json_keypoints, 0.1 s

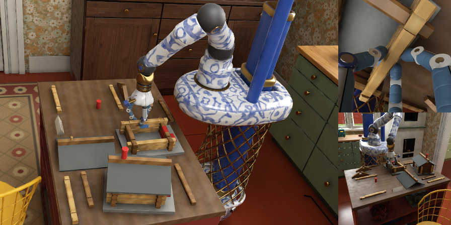R 391 73 77, -1 6 -100, 1 -100 -6, 20, tips 0 -20 147, 13 10 145, -13 10 145. Base. Camera 876 1330 1077, -36 -74 -57, -93 32 17
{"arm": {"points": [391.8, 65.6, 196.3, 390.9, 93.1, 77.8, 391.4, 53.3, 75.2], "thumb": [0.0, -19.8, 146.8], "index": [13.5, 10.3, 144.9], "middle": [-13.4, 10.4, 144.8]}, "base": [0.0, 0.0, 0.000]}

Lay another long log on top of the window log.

{"arm": {"points": [391.8, 65.8, 196.0, 390.8, 96.3, 77.7, 391.4, 50.4, 74.8], "thumb": [0.0, -22.4, 146.3], "index": [19.5, 11.4, 146.4], "middle": [-19.5, 11.4, 146.3]}, "base": [0.1, -0.1, 0.000]}
